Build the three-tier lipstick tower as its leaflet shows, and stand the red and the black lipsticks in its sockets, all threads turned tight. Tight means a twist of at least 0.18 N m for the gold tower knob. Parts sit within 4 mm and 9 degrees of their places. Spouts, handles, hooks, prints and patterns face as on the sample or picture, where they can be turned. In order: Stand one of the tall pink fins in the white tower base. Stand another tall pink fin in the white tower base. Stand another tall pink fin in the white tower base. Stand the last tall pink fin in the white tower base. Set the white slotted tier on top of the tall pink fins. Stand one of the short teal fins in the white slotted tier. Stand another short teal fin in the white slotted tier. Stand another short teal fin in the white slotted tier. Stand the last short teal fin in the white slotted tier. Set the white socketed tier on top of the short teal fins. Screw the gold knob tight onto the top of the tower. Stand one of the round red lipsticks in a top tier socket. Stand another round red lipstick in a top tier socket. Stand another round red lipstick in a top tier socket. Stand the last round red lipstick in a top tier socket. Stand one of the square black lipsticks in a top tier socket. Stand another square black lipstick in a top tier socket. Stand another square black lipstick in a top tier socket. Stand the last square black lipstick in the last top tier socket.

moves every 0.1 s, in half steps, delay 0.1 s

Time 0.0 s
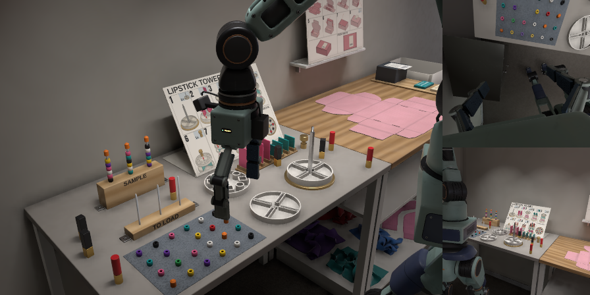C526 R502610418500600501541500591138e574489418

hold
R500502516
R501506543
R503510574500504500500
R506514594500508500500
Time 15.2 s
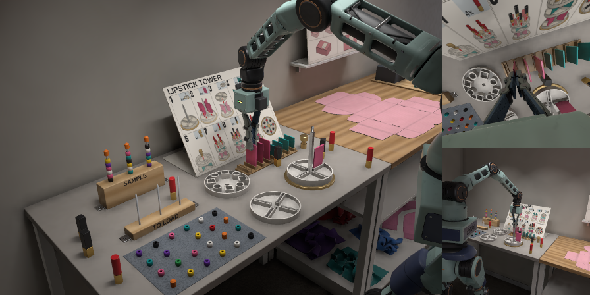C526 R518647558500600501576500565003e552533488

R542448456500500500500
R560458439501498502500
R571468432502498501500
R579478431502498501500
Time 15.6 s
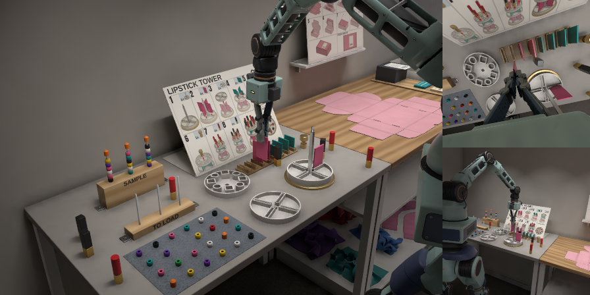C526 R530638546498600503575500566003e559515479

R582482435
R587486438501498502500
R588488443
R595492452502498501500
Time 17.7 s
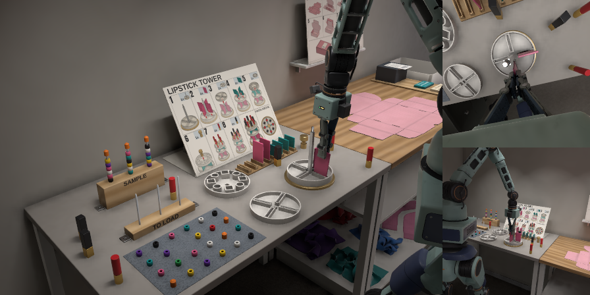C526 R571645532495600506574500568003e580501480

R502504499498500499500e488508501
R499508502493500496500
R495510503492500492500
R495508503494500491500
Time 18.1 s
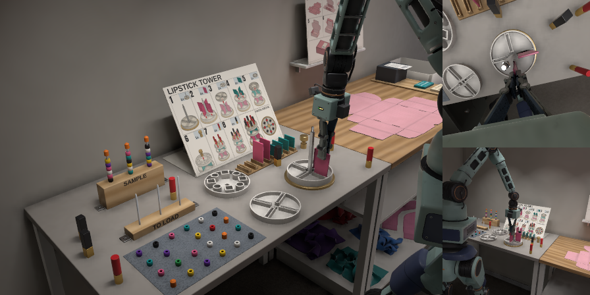C526 R570647533497600502574500568003e576504481

R497506503497500495500
R498506501497500497500
R500508500
R500510500
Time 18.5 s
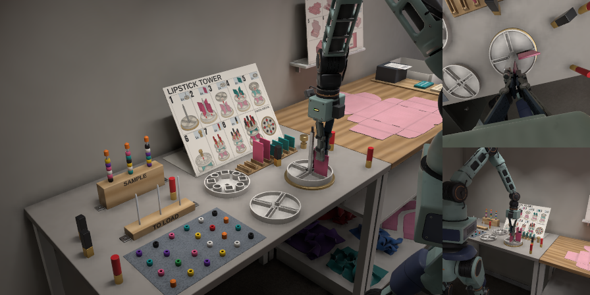C526 R570648533500600500574500568003e574506482

R500512500
R500500500
hold
hold
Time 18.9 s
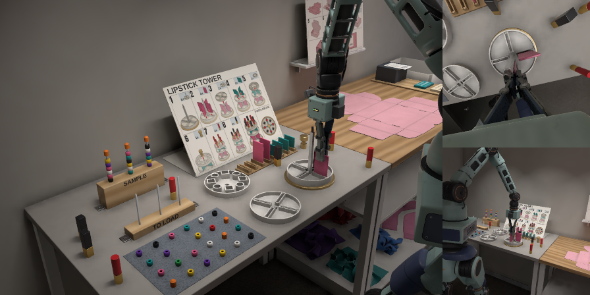C526 R570648533500600500574500568003e574506482

hold
hold
hold
hold
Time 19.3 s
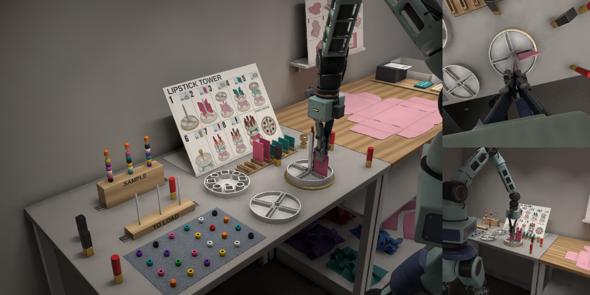C526 R570648533500600500574500568003e574506482

hold
R500500500500500500514
hold
hold
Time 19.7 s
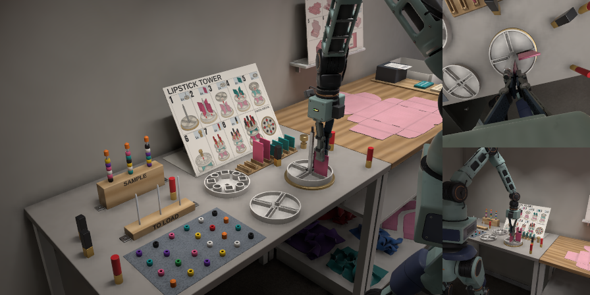C526 R570648533500600500574500568013e574506482

hold
hold
R500486500
R500460500
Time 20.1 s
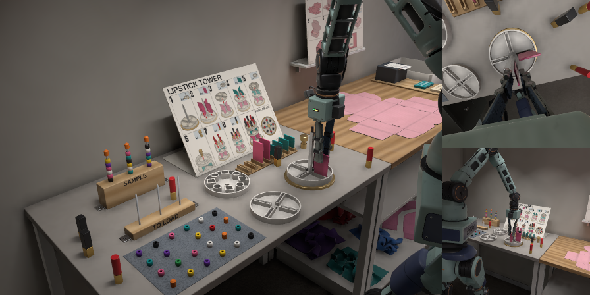C526 R570647533500600500574500568020e574505481

R500434500
R500416500
R493410504
R481404513
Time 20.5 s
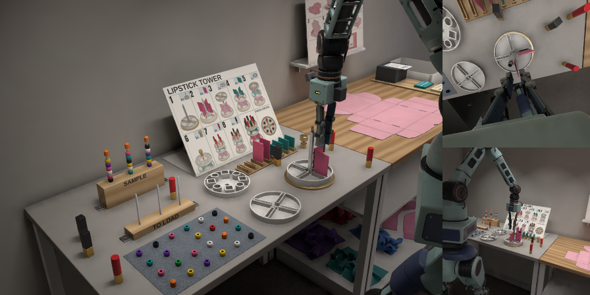C526 R569630534500600501574500568020e578497472

R459420525
R438446541498502501500
R421476552
R413502556
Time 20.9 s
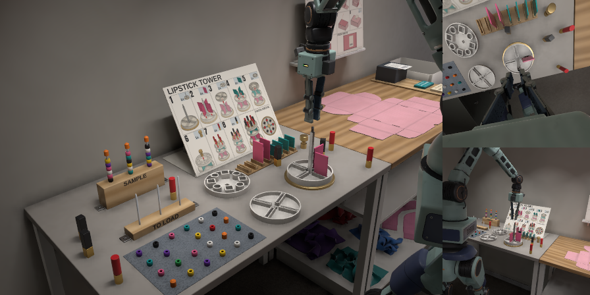C526 R557617542500600500574500567020e575498471

R413522554500502500500
R415534554
R421542552
R425550551502502501500
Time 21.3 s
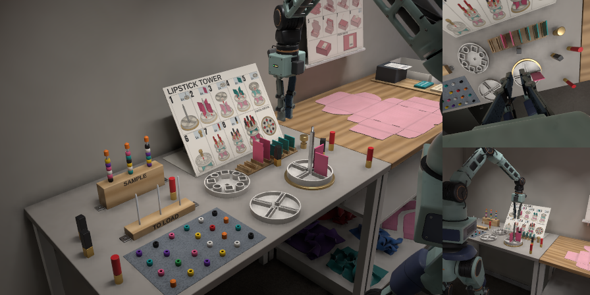C526 R539623554500600499575500566020e565511481

R428560548
R433568545
R451566534501502502500
R472558520
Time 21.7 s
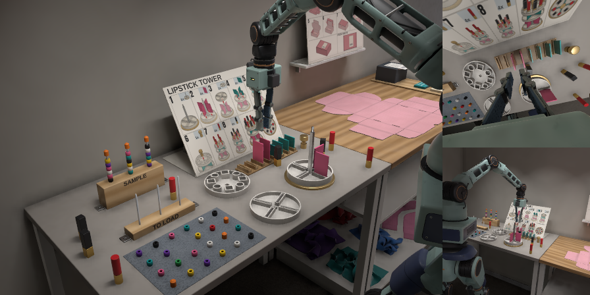C526 R525637563501600499576500565020e557529490

R487538507
R497516503
hold
hold
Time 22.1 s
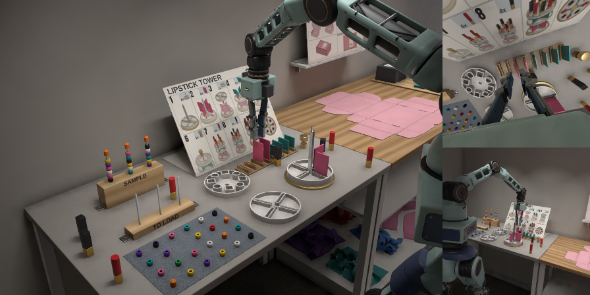C526 R524642564500600500576500565020e556533492

hold
hold
hold
hold
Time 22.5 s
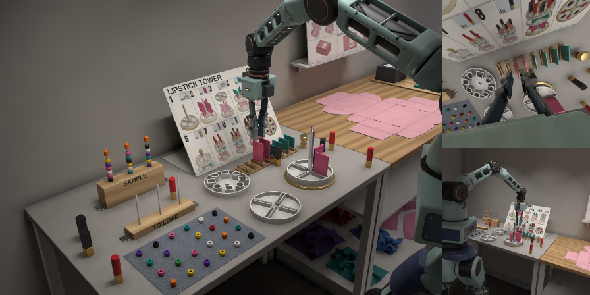C526 R524642564500600500576500565020e556533492

hold
hold
hold
R501518498e491510498
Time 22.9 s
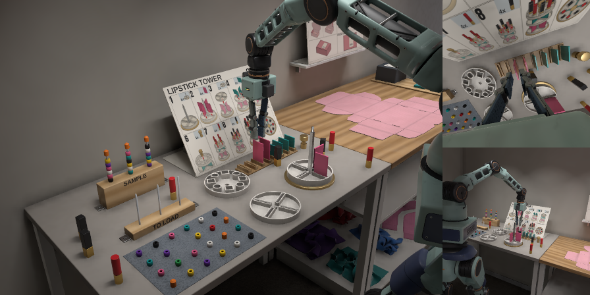C526 R524642564500600500576500565020e556533492

R501534498
R499542498
R500538500
R500524500
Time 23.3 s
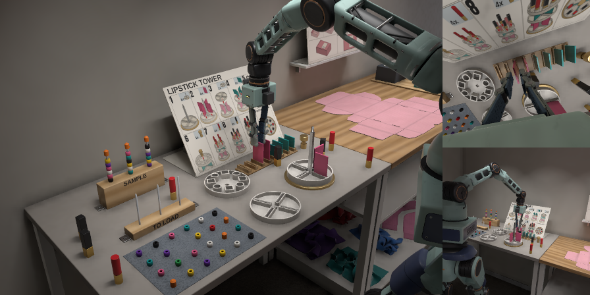C526 R524650564500600500576500565020e555537493

hold
hold
R500500500502500499480
hold
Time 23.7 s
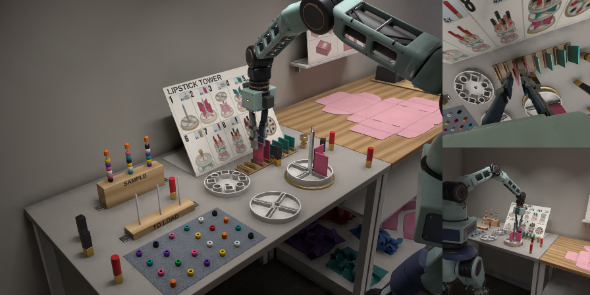C526 R524651564500600500576500565019e555537493

hold
hold
hold
hold
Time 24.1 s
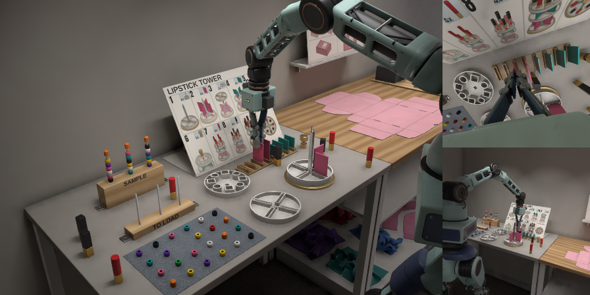C526 R524651564500600501576500565003e554537493

R500498500
R500484500
R503468497
R516456483498500499500
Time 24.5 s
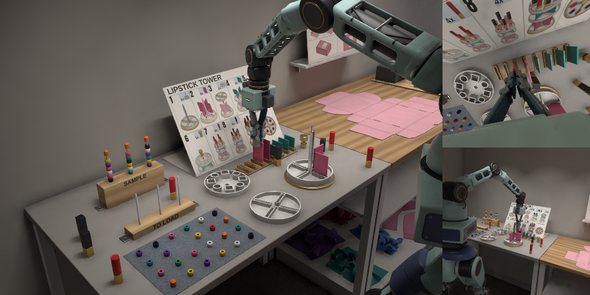C526 R524648564500600501576500565003e555535492

R533456467
R550462454495498497500
R565468448495498495500
R577478455494498493500
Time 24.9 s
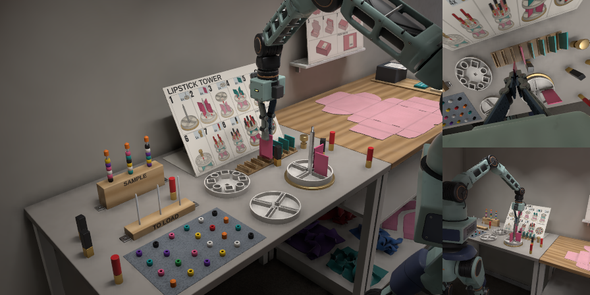C526 R534639555502600498575500566003e559521486

R584486465494496493500
R588496481493496496500
R582508491495498495500
R555522496
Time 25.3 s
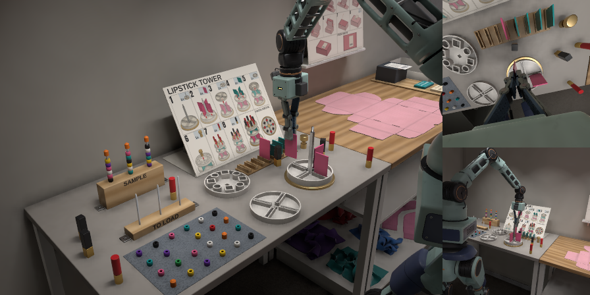C526 R552638549505600494574500568003e566514485

R520530499
R504524501499500498500
hold
hold
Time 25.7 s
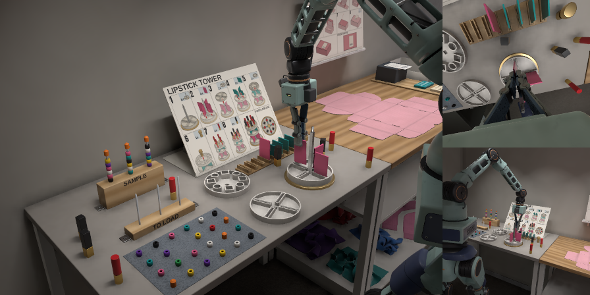C526 R555642549506600494574500568003e565516487

hold
hold
hold
hold
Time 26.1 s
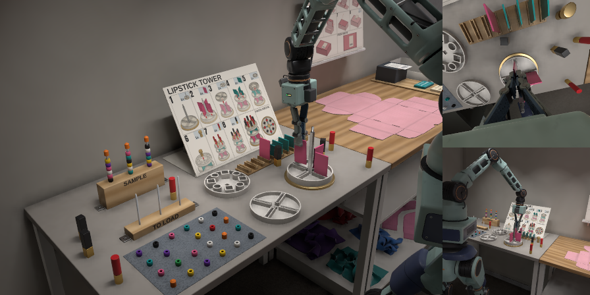C526 R555642549506600494574500568003e565516487

hold
hold
hold
hold
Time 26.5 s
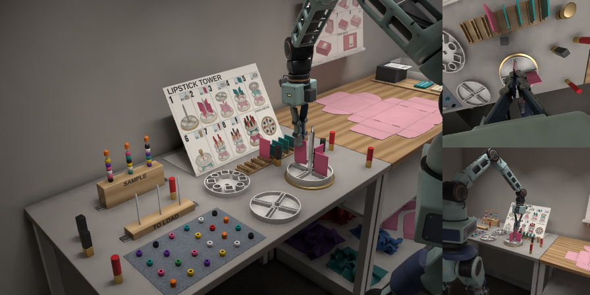C526 R555642549506600494574500568003e565516487

R500502500
R500508500
R500512500
R500510500
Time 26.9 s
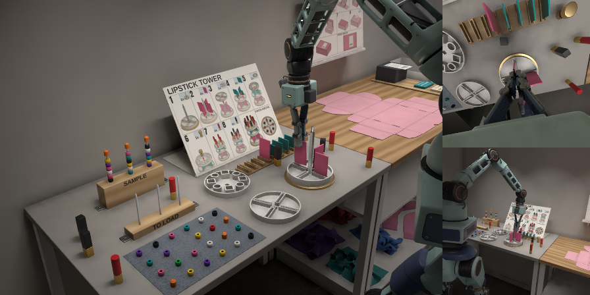C526 R555644549506600494574500568003e565517487

R500508500
R498508501
R496506501
R497504503
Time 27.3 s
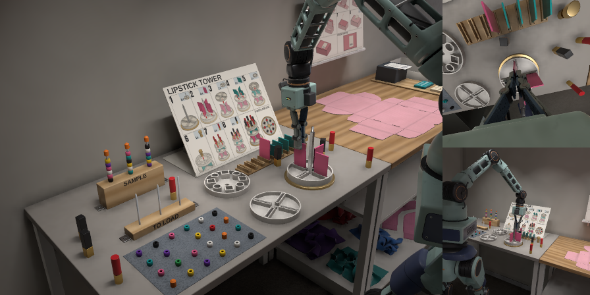C526 R555645549506600494574500568003e565518488

R500504500503500503500
R505506495506500507500
R507506494506500509500
R505508495506500507500
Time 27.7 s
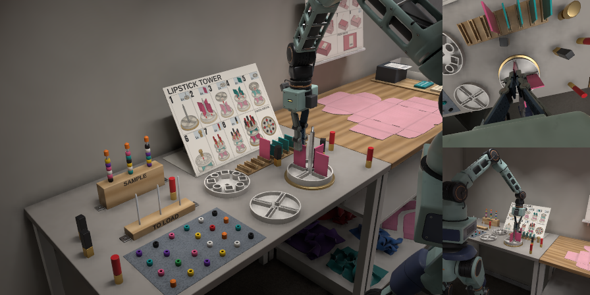C526 R556647548502600498574500568003e567516487

R503508495503500505500
R501506498
R499506498501500502500
R499512498
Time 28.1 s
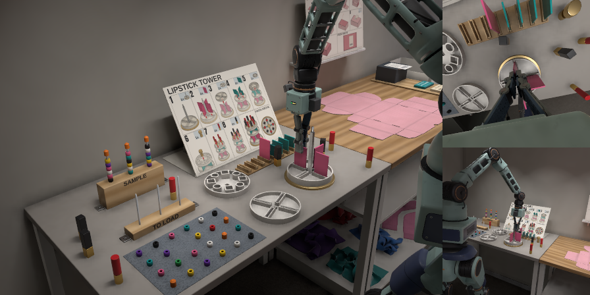C526 R556648548500600500574500568003e568514487

R500514500
R499502502
R500502500
hold
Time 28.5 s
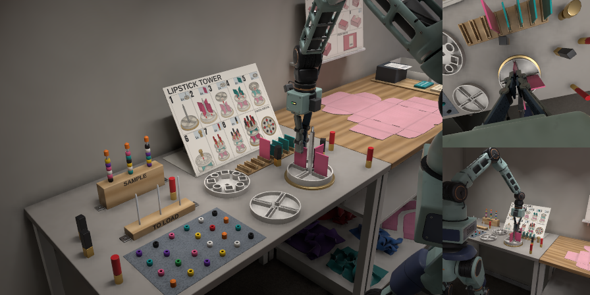C526 R556648548500600500574500568003e568514487

hold
hold
hold
hold
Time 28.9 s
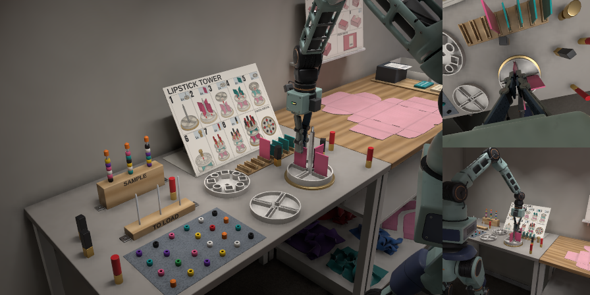C526 R556648548499600500574500568003e568514487

hold
hold
R500502500500500500514
R499502498
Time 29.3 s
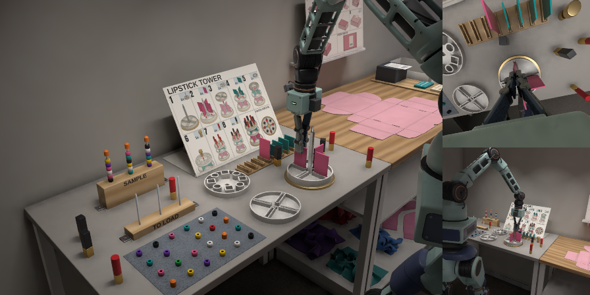C526 R556648548499600500574500568007e568514487

hold
hold
R501498502
R501482502
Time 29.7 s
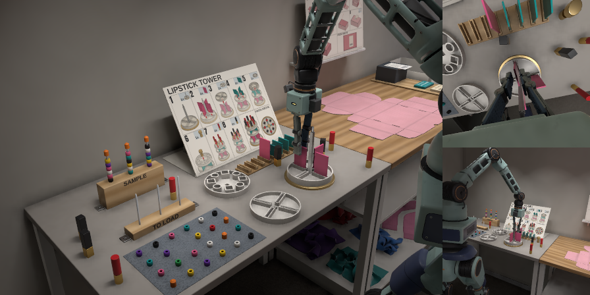C526 R556648548499600500574500568020e568514487

R500460500
R483450513
R457452534499502498500
R435468550
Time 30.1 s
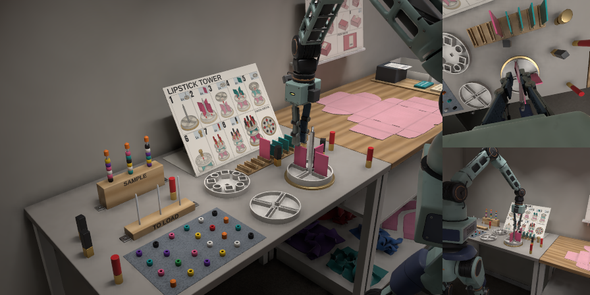C526 R552638551500600500574500567020e568512485

R421484560500502500500
R418498565500504500500
R420508565500504500500
R437522550
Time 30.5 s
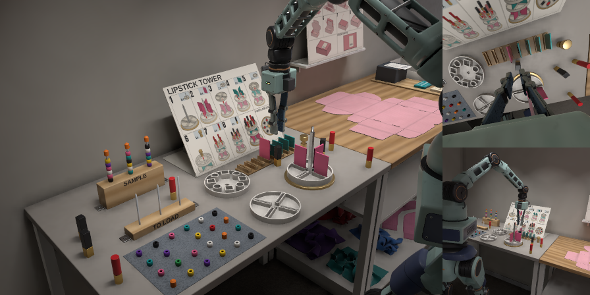C526 R535637565501600499575500566020e561526492

R463532531
R483524515
R493510506
hold
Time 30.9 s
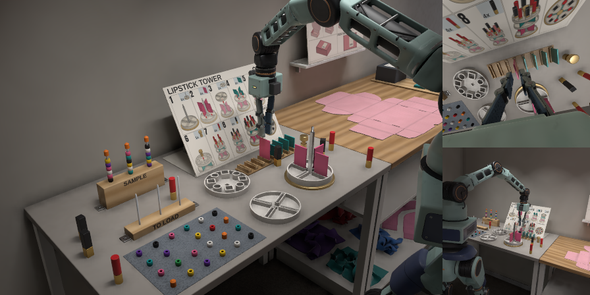C526 R530642569501600500575500566020e559534495

R500500500
hold
hold
hold
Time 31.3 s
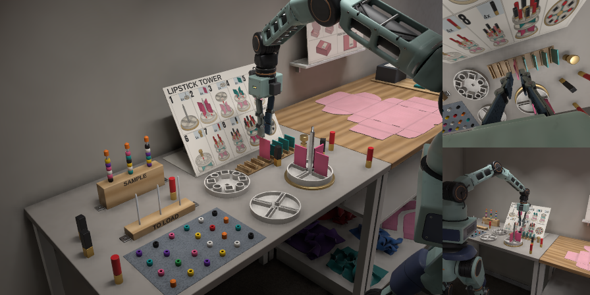C526 R530642569500600500575500566020e559534495

hold
hold
hold
hold
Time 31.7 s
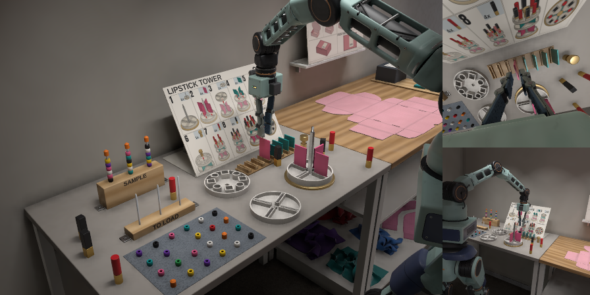C526 R530642569500600500575500566020e559534495

hold
hold
hold
hold
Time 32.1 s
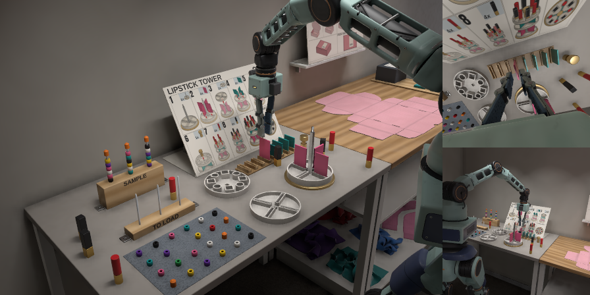C526 R530642569500600500575500566020e559534495

R500518500
R502534499
R502542499500502500500
R502538499
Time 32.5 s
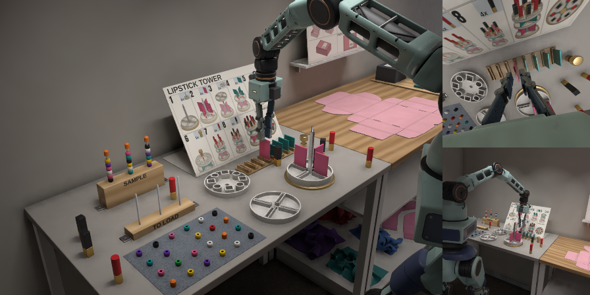C526 R530648569500600500576500565020e559537496

R500522500
R500508500
hold
R500500500500500500480
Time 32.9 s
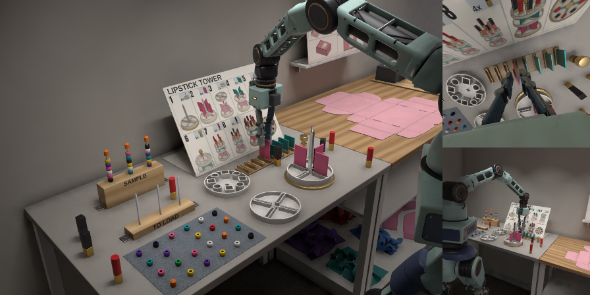C526 R530651569500600500576500565020e559538497

hold
hold
hold
hold
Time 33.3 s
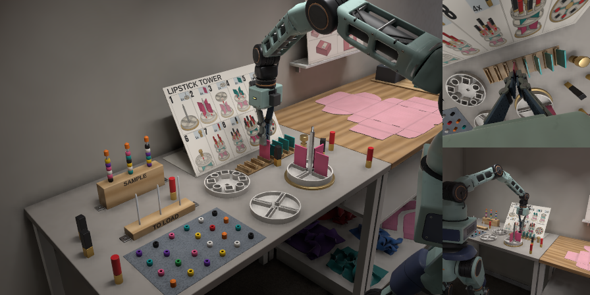C526 R530651569500600500576500565003e559538497

hold
R500496500
R500482500
R501462498
R502450491501514502500
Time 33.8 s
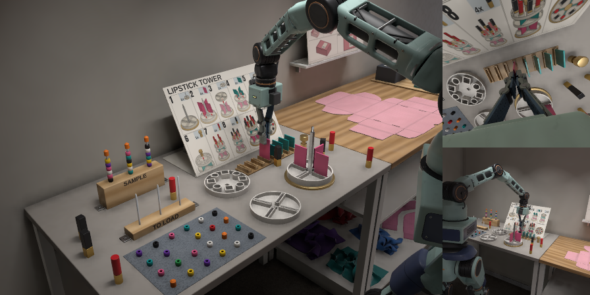C526 R530647569500600500576500565003e559536496

R504452484501526502500
R505460478500532500500
R505466472500534500500
R508472467502536499500e488462462
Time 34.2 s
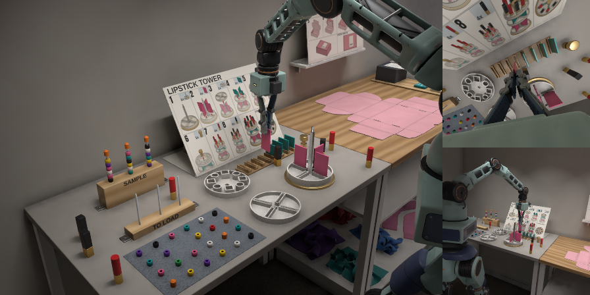C526 R531638565499600501589500546003e559527490

R509474464502538499500e487464458
R509478463500538500500
R513482461500536500500
R514484461502536499500
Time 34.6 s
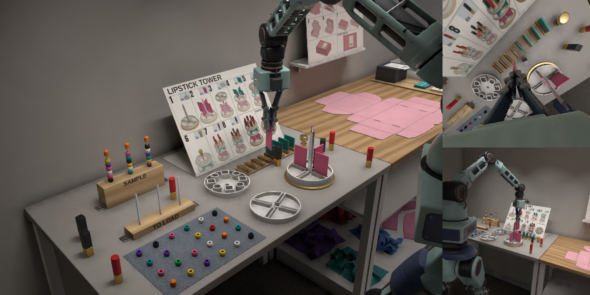C526 R533633557499600503598500520003e557518481

R516486460502538499500
R521488461500538500500
R523490463500536500500
R526494464501536498500
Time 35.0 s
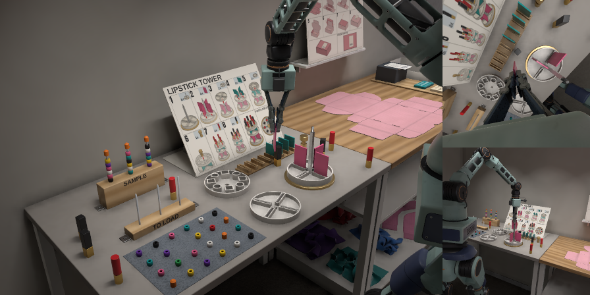C526 R537630548499600505600501491003e557512473

R528496466501536498500
R531500469501538498500
R533502468500538500500
R534506472500536500500
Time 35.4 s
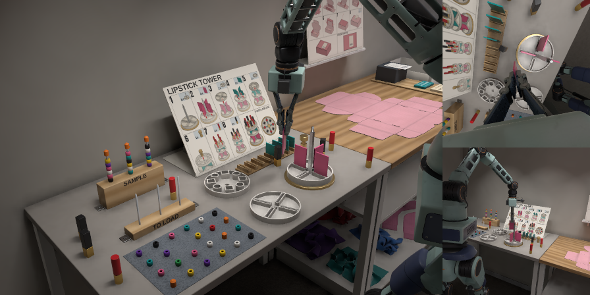C526 R544630541502600506593501463003e557507466

R535510474501536498500
R535516476501538498500
R531520477501536498500
R529526484501536498500
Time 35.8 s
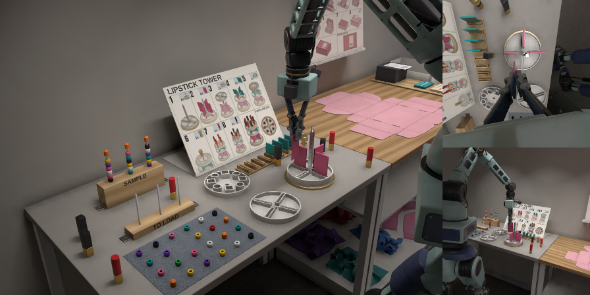C526 R551633535504600507579501439003e556507463

R523534486499534498500
R514542492499522498500
R507546496499510498500
R501530498
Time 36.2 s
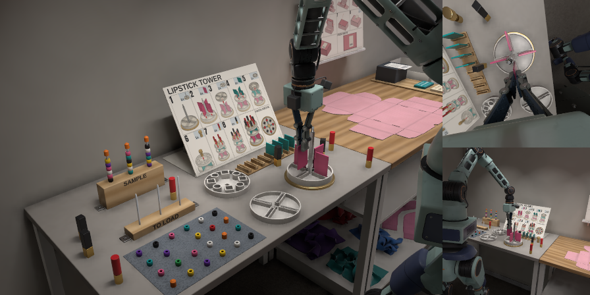C526 R555641533507600505568499426003e553511465

hold
hold
R500500500
hold
R498504501
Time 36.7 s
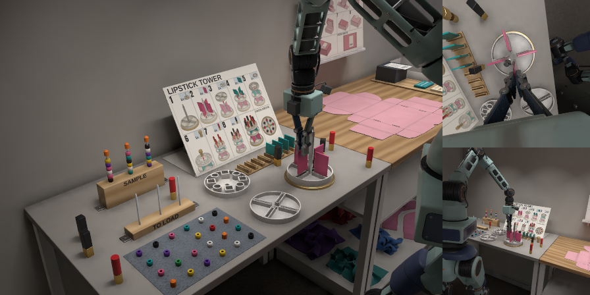C526 R555642533507600506568500426003e552512465

R496506501
R496508501
R498508501e494506500
R500508500502500501500e496506499
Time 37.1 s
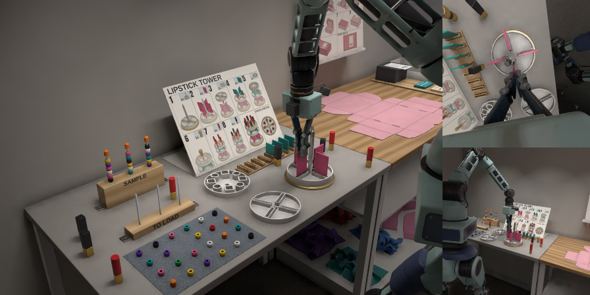C526 R554644533507600506568500426003e551513466

R500508500
R498506499
R496508499
R498510501497500503500
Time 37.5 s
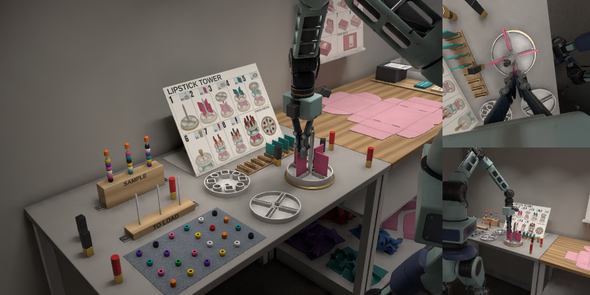C526 R554645533506600506568501426003e551513466

R501512502493500506500
R503516503492500508500
R498500501501500498500
R495500497
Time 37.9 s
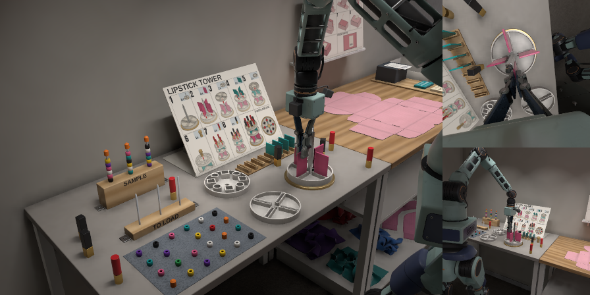C526 R555645534503600503567500426003e553513469

hold
hold
hold
hold
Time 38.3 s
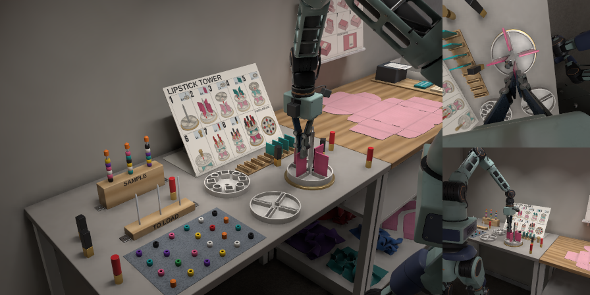C526 R554645534505600504567500426003e552513467

R500500500502500499500
hold
hold
R500492500502500499500
